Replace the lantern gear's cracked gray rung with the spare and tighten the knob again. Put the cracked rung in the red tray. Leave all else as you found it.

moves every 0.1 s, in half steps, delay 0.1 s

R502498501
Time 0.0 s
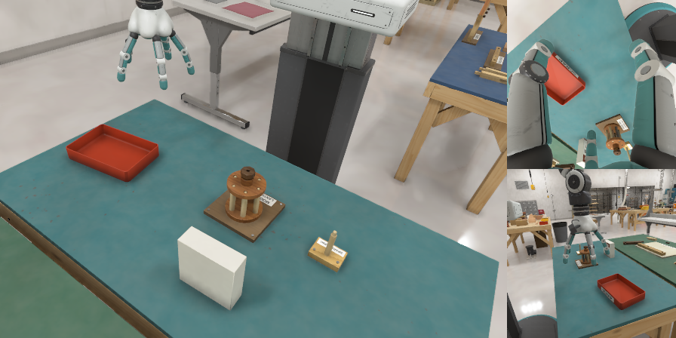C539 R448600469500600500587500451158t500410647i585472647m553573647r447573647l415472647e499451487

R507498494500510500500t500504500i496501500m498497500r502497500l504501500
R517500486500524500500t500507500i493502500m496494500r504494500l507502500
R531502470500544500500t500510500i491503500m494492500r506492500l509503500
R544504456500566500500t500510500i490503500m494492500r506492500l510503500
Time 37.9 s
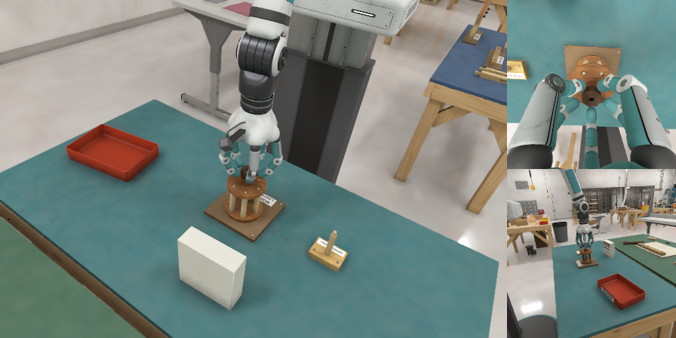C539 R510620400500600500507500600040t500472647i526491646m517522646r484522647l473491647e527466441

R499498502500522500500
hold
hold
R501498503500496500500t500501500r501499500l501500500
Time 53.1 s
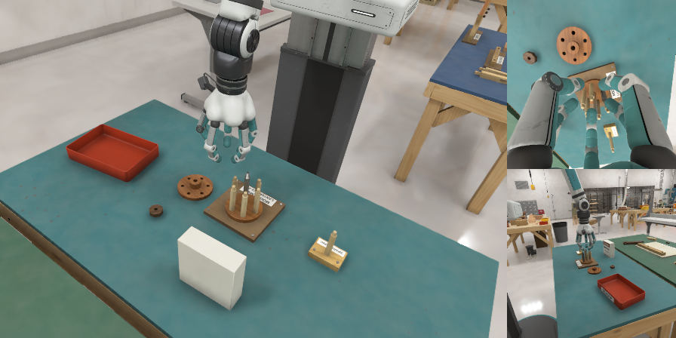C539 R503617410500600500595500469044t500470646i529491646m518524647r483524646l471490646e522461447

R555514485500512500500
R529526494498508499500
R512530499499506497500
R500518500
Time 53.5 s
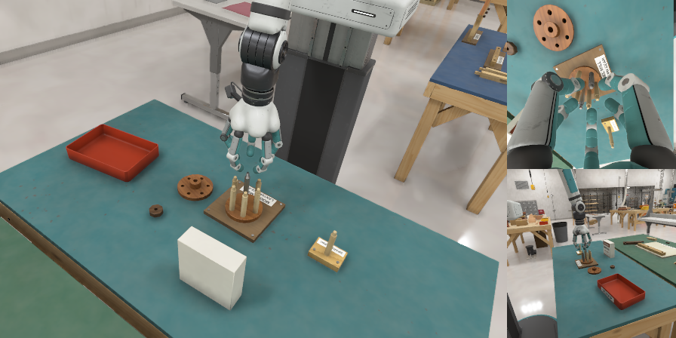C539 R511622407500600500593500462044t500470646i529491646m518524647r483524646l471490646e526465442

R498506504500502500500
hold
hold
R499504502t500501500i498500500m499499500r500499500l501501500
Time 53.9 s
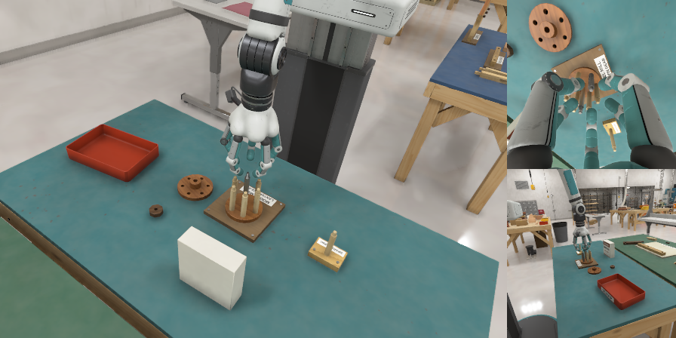C539 R511623408500600500592500461044t500470646i529491646m518524647r483524646l471490646e525465442

R499512502t500505500i495501500m497496500r502496500l504502500
R499518502t500508500i492502500m495493500r505493500l507503500
R499522502t500510500i490503500m494491500r506491500l510503500
R499522502t500504499i496501498m497496498r502497498l504501498
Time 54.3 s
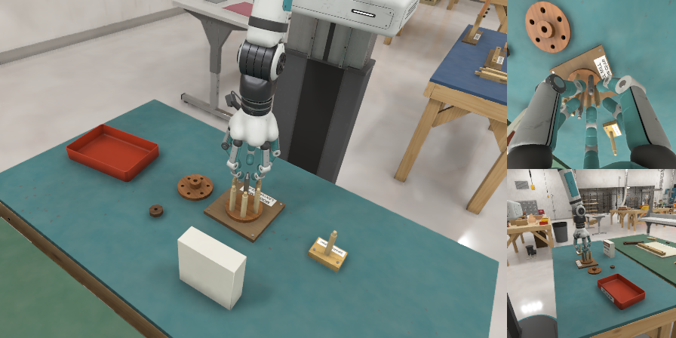C539 R511627408500600501592500461030t500477647i522493647m514519647r486518647l477493647e525468440

R499522502t500513494i482506491m489485491r511486491l518505491
R499518502t500502500i498501500m499498500r501499500l501500500
R498512504t500501501i500500502m500500502l500500502
R498506504t500498503i504499504m502503504r498503504l496499504
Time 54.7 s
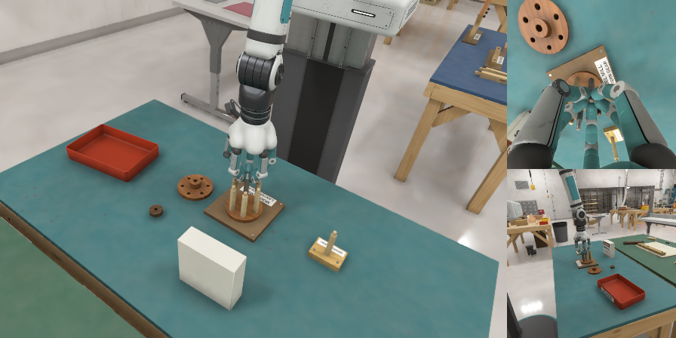C539 R511631408500600501592500461017t500483645i515495645m509513645r490513645l484494644e524472438

R499500502t500504498i494502497m496495497r503495497l506502497
Rt500516491i478507485m486481485r514481486l522507486
Rt500500501i501500501m501501501r500500501l500500501
Rt500499501i500500501m500500501r500501501l499500501
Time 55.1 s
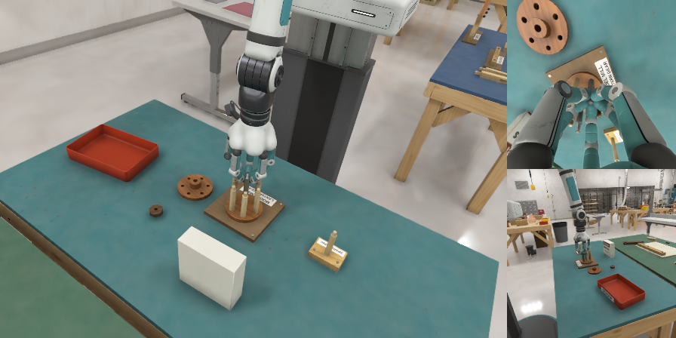C539 R511631408500600500592500461003t500489642i509497642m505506641r494507641l491496641e524472437

Rt500499501i500500501m500501501r499501501l499500501
R499506502t500502499i497501499m498498499r501499499
R499506502
R499506502
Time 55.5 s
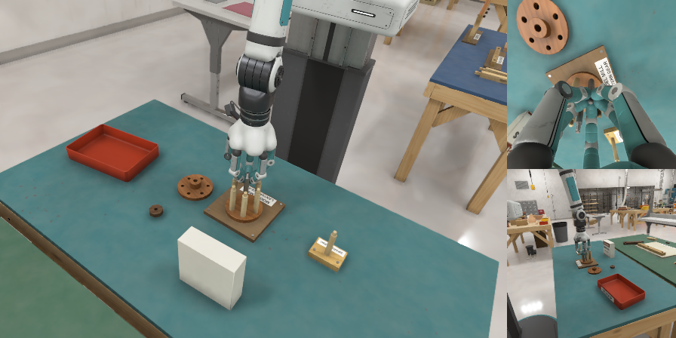C539 R511632407500600500592500461008t500487644i511496644m507509644r493509643l488496643e524472437

hold
Rt500501500
hold
Rl501501500
R500502504
hold
R501502503
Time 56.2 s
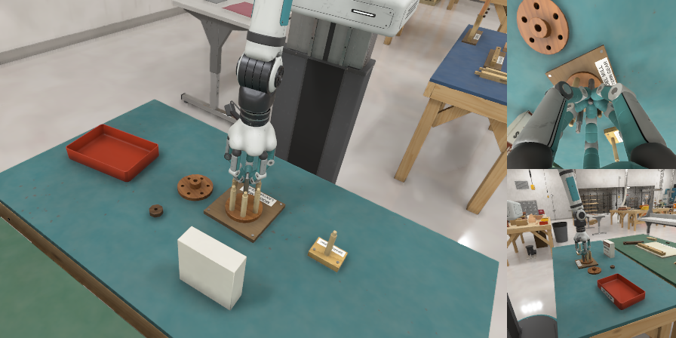C539 R511632407500600500592500461008t500487645i511497644m507509644r493510643l488496643e524472437

hold
hold
R498500504
R498490504
R499480502m498498499
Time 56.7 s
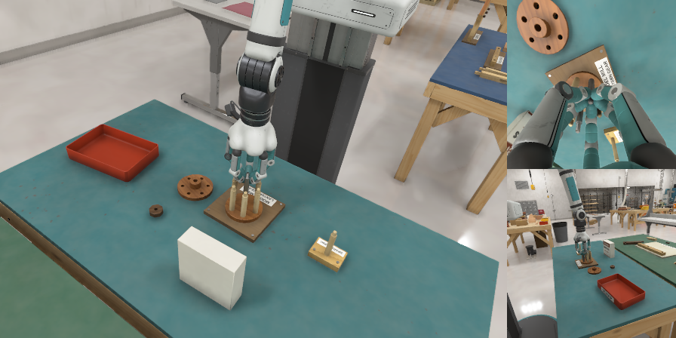C539 R511631408500600500592500461008t500487645i511497644m507509644r493510643l488496644e524472438

R501468503t500502499i497501499m498497499r502498499l503501499
R500462504t500503499i496501498m497497498r503497499l504501499
R498464504t500499502i502499503m501502503r498503503l497499503
R499472502t500501502i500500503m500500503r500501503l499500503
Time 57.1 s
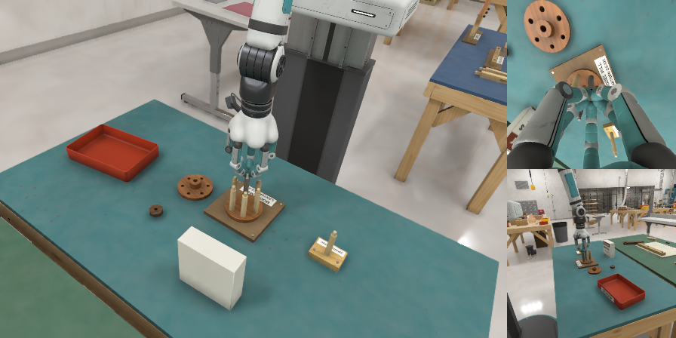C539 R511625408500600500592500461007t500488645i510497644m506508644r493509644l489496644e525466441

R499484502t500502501m499499502r500500502l501500502
Rt500504500i497501500r502497501l503501501
Rt500508495i489504493m493490493r506492494l510503494
R501498503t500501499i498501499m499498499r501499499l501500499
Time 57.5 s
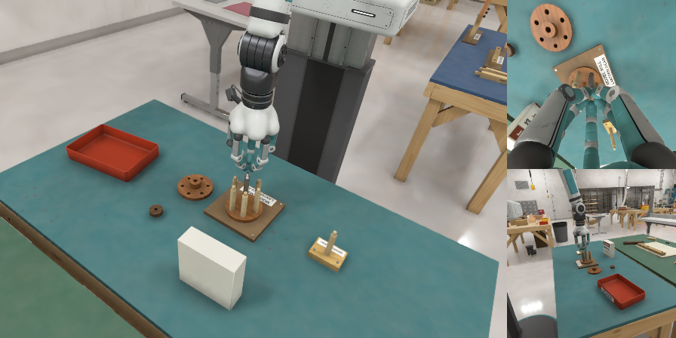C539 R511622407500600500592500461008t500488647i511497647m507509647r492510647l488496647e526465442

Rt500501499r501499499l501500499
R499498502t500503499i496501498m497496498r503496499l504501499
Rt500503499i496501498m498496498r503497499l504501499
Rt500499499i501500498m501500498r500500499l500500499
Rt500495500i505499500m503504500r498504500l496499500
Rt500495500i505498500m503505500r497504500l495499500
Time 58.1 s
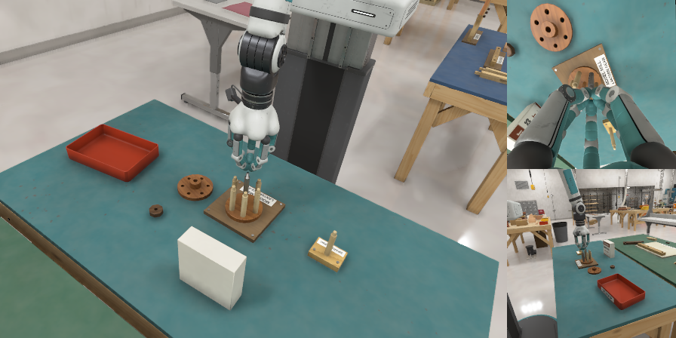C539 R511622407500600500592500461008t500488646i511496646m507509646r493510646l489496646e526465442

hold
hold
Rm501501500
Ri501500500
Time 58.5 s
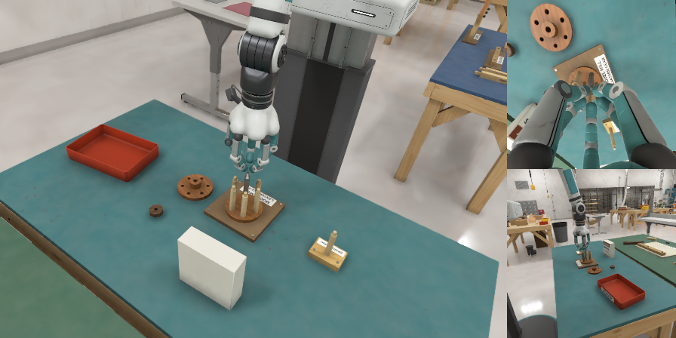C539 R511622407500600500592500461017t500483647i515495647m509514647r490513647l484495647e526465442

R499506502
R499514502
R499522502
R499526502
R499528502
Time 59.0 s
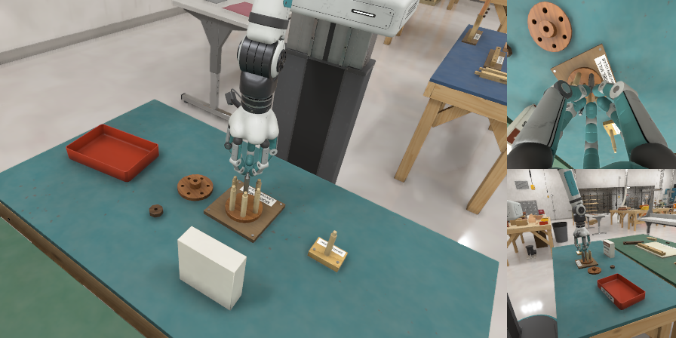C539 R511626407500600501592500461018t500483647i516495647m510514647r490513647l484495647e525468440

R499526502
R500524504
R500522504
R499516502
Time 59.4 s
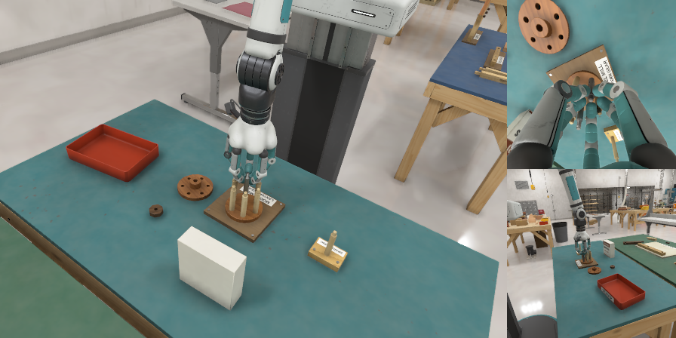C539 R511632408500600501592500461018t500483647i516495647m510514647r490513647l484495647e523473437

hold
hold
hold
Rt500502500i498501500m499498500r502498500l502500500
Rt500505500i495502500m497496500r503496500l505501500
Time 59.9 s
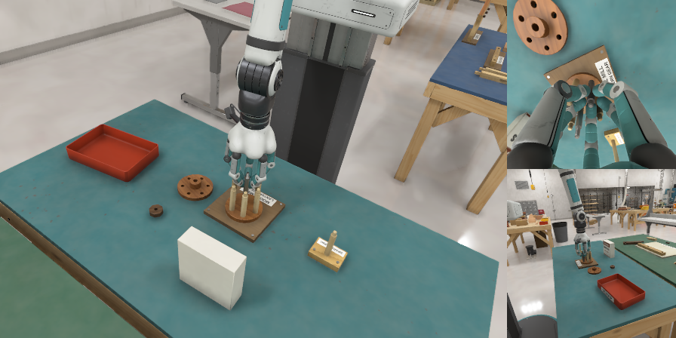C539 R511633407500600500592500461018t500483647i516495647m510514647r490513647l484495647e523474437

Rm497496500
Rt500503498i495502497m497495497r504496497l505501497
Rt500509494i488504491m492489491r508489491l513504491
Rt500514491i481506486m488484486r513483486l520506486
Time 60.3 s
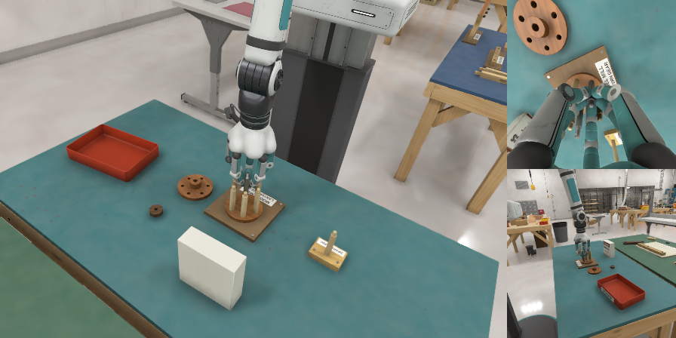C539 R511633407500600500592500461010t500487646i512496646m507510646r492510646l488496646e523474436

Rt500515491i480506486m488483486r513482485l521507485
Rt500517489i477507483m486481483r515480482l523508482
Rm486480483l523508482
hold
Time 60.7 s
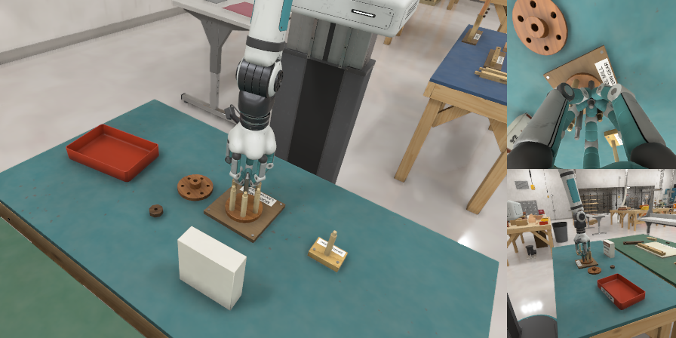C539 R511634407500600500592500461006t500489645i511497645m506509645r494509645l489497645e523474436

Rr514480482
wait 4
R499492502
Ri478507484m487481484r513480483l523507484
Rt500516490i479507485m488482485r513481484l521507485
Rt500518488i476508482m486480482r514479481l524508482
Rt500515490i480506486m488483486r512482485l520506485
Rt500516490i479507485m488482485r513481484l522507484
